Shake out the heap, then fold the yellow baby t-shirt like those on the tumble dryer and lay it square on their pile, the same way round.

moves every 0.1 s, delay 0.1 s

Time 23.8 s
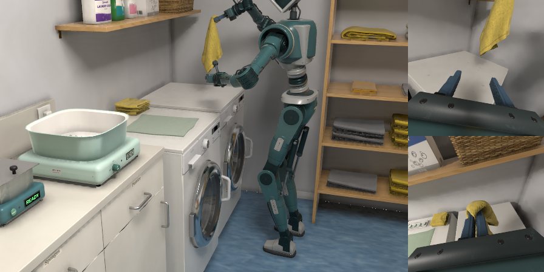C519 R516553953413542526529500596005e598565995 L512629894476515596597501524066e550606771

L496506540507493502500
L496505540506493502500
L496505541506494502500
L496506539506494501500
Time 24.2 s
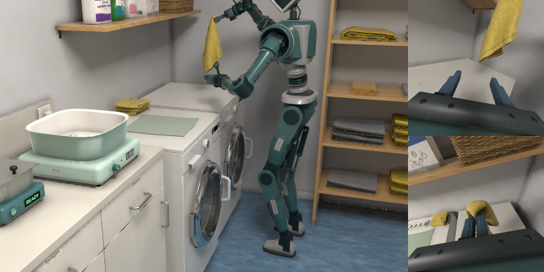C519 R516553953413542526529500596005e598565995 L510631913466504594594501534066e547625791

L496505532505495501500
L497504523504496501500
L499502512
R500500500 L500501504
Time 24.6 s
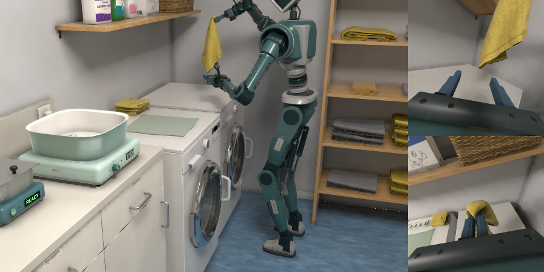C519 R516553953413542526529500596005e598565995 L509633926461496592592500539066e552634803

hold
hold
hold
hold
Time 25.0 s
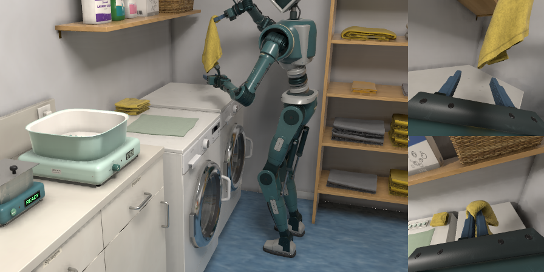C519 R516553953413542526529500596005e598565995 L509633926460497592592500540066e551634803

hold
hold
R500495500 L501497502503499502500
R500490500 L501493504505497503495
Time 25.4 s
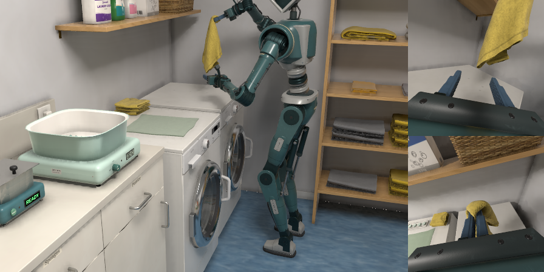C519 R515552953413542526529500596005e598565995 L509632926460495591592500540066e553635804

R500483500e499488498 L503489507509495505500
R500481500 L502488506510493506500
R501487500 L501496502506494504500
R500495500
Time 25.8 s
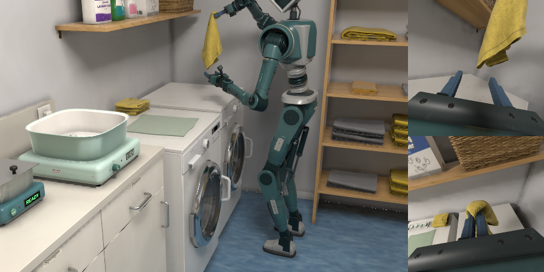C519 R516546953413542526529500596005e598561994 L510629928454482587588501547061e574646816

R499499499 Le502500501
L499500499501500500496
R501494500 L501496502504498502500e515504513
R501485501 L503491505508495504496e539508536
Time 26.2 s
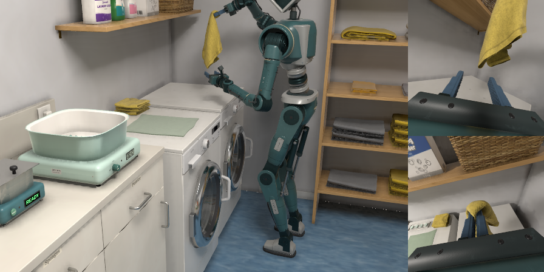C519 R515545953413542526529500596005e598560994 L510629928453481586588501548057e575647817

R500479500 L503490505508495505500e543506541
R500477500 L502495502504497503500
R499483499
R499491499 L499500499
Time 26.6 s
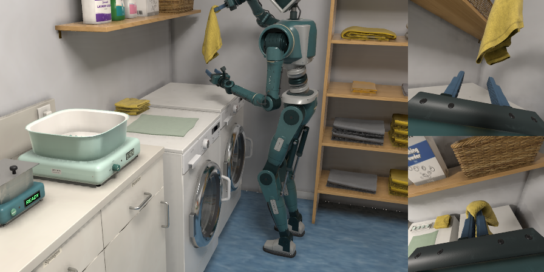C519 R516537953413542526529500596005e597556993 L511626930450472582585501553053e589649829

hold
hold
hold
hold
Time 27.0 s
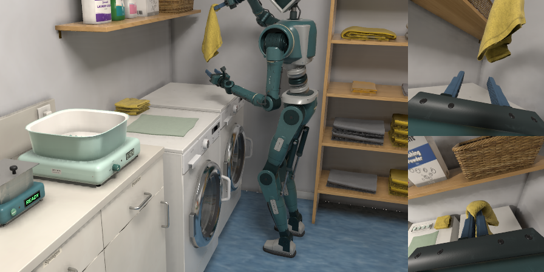C519 R516536953413542526529500596005e596555992 L510626930450472582585501553053e589649829

hold
hold
hold
hold
hold
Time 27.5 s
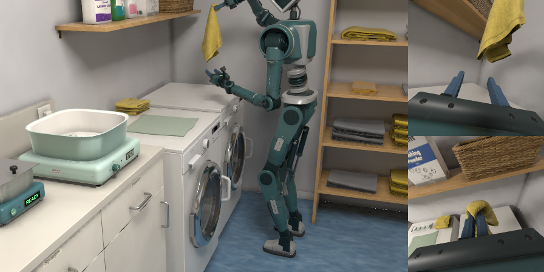C519 R516536953413542526529500596005e596555992 L510626930450472582585501553053e589649829

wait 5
Le495500495
Le491500492
R500500500 Le490499491
Le491499492
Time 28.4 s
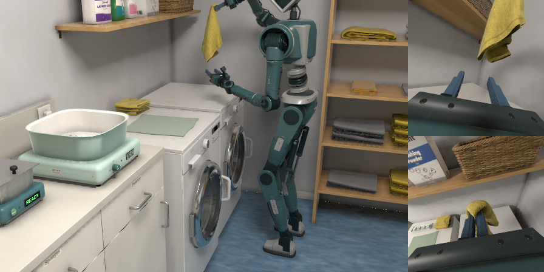C519 R516536953413542526529500596005e596555992 L510626930450472582585501553053e587649828

L500500500e491499493
L500500500501500500494e492500494
L499497501503500501500e496500501
L498494503505501503500e501500510
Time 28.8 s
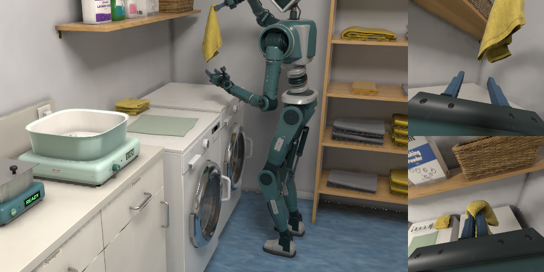C519 R516536953413542526529500596005e596555992 L510626930450471582585501553051e583648825

L497489506509502505500e501500518
L497486508513503507500e499499523
L496483508515503508500e494498525
L497482508515504508500e489497523
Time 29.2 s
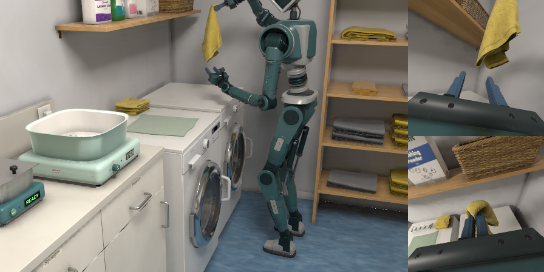C519 R516536953413542526529500596005e596555992 L509622932454458579586501551047e583648831

L497484507513503507500e487497519
L497489505510502505500e488496513
L499493503506502503500
hold
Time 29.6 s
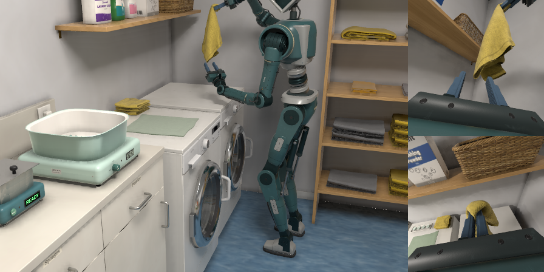C519 R516536953413542526529500596005e596555992 L508615935462440571588500547047e578647839

hold
hold
hold
L497497504500500500497
L495493508500499500495
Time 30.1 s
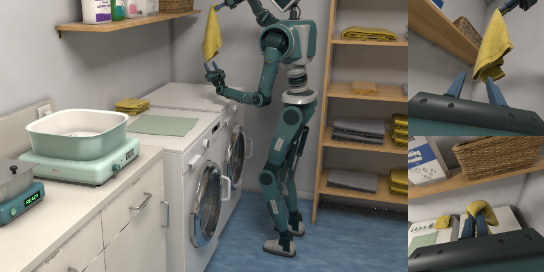C519 R516536953413542526529500596005e596555992 L508615935464438570589500546047e577647840

L494490511
L494491511e490497507
L494491511
L494492510
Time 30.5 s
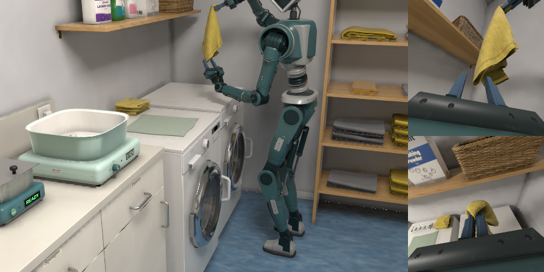C519 R516536953413542526529500596005e596555992 L506611940463438570589500547042e575645843

L497494507
L499498502500500499497
L500499500500500500497
hold
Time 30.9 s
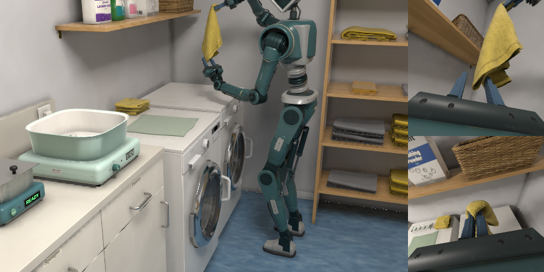C519 R516536953413542526529500596005e596555992 L505609942463438570589500547039e573645846

L500500500
hold
hold
L500500500500500500461
hold
